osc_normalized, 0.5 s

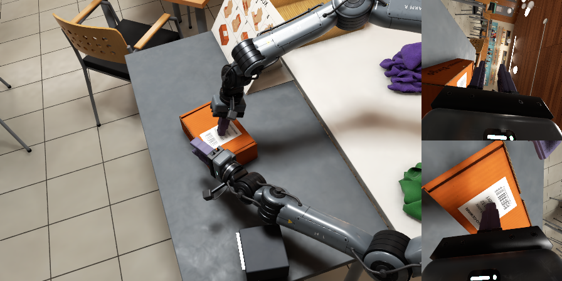R 718 -177 91, 27 21 -94, 90 29 32, 0. L 769 -68 148, 80 -60 0, 0 0 100, 30. Base. Camera 527 587 1052, 18 -59 -79, -98 -15 -11

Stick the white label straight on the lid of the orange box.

[0.179, 0.135, 0.107, 0.000, 0.000, 0.000, 1.00, 0.000, 0.000, 0.000, 0.000, 0.000, 0.000, 0.36, 0.000, 0.000, 0.000]
